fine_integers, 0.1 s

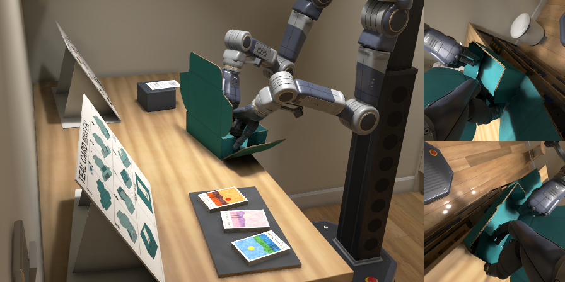R 481 -28 904, 43 -35 -83, -8 90 -42, 45, tips 12 11 124, 24 71 125, 6 70 124, -10 41 62, -22 40 56. L 491 172 877, 50 17 -85, -10 99 13, 0, tips 15 -43 124, 16 -55 125, 6 -45 63, -10 -43 56, -22 -41 51. Base. Camera 970 1481 1544, -27 -86 -43, -96 28 3
48127,-2833,90390,-2386,26581,-5601,4479,1183,1080,12393,2357,7068,12491,631,7050,12383,-958,4068,6185,-2159,4021,5566,49110,17230,87696,-877,26018,2138,0,1548,-4302,12351,1617,-5478,12549,649,-4495,6279,-992,-4289,5571,-2170,-4138,5121,0,0,0

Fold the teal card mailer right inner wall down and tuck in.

48176,-3409,90595,-1683,26866,-4554,2036,1583,3180,12193,2257,6368,12392,631,6850,12383,-958,4168,5985,-2137,4039,5538,48987,17222,86509,-788,26246,2190,0,1878,-7249,10836,2227,-2394,10897,647,-4492,6262,-1003,-4311,5530,-2102,-4053,5198,1,2,0
